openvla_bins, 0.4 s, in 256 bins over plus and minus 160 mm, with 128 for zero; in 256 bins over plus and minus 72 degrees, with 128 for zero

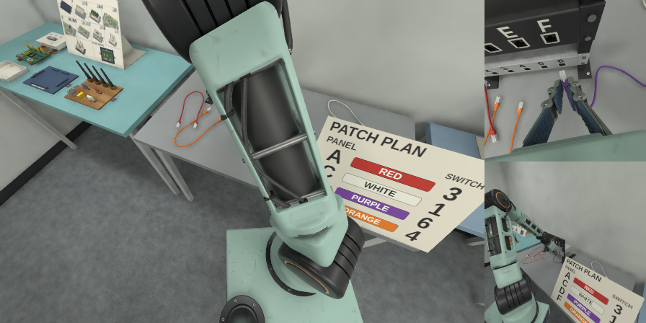R 61 -222 762, 16 2 99, 96 22 -16, 12. Base. Camera 642, 0 -53 -85

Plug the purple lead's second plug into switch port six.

129 127 130 128 128 128 1 128 128 128
